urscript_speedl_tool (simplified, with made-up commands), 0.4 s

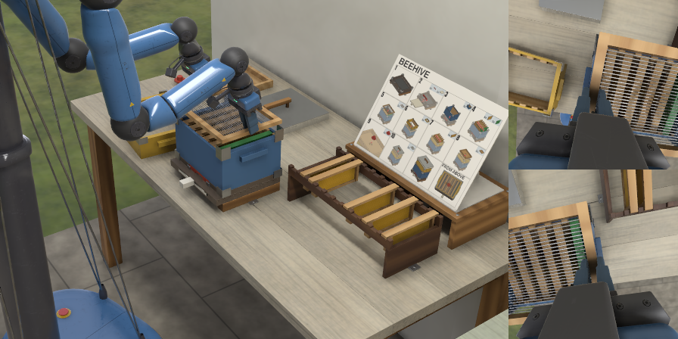R 0 1129 1961, 20 97 15, 57 1 -82, 15. L -142 1128 2164, 21 96 16, 57 1 -82, 15. Base. Camera 1381, 0 54 84, 100 -1 0

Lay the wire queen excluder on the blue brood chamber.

right: speedl(in_tool([-0.008, 0.000, 0.028, -0.01, 0.00, 0.01]), a=5)
right: rq_move(254)
left: speedl(in_tool([-0.005, -0.002, 0.031, 0.00, 0.00, 0.01]), a=5)
left: rq_move(255)
set_base([0.000, 0.000, 0.000])
